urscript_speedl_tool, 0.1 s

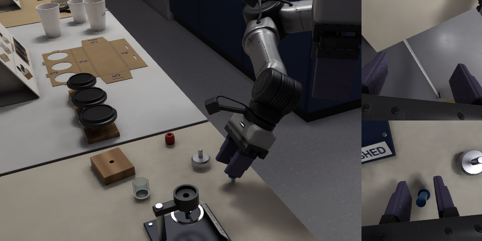R 67 541 719, -53 83 -18, -31 1 95, 36. L 165 228 483, -2 100 2, 23 -2 97, 94. Camera 591, -3 52 86, 100 6 0

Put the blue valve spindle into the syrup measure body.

speedl(in_tool([0.000, 0.000, 0.000, 0.00, 0.00, 0.00]), a=5) # right
rq_move(255) # right
speedl(in_tool([0.000, 0.000, 0.000, 0.00, 0.00, 0.00]), a=5) # left
rq_move(0) # left
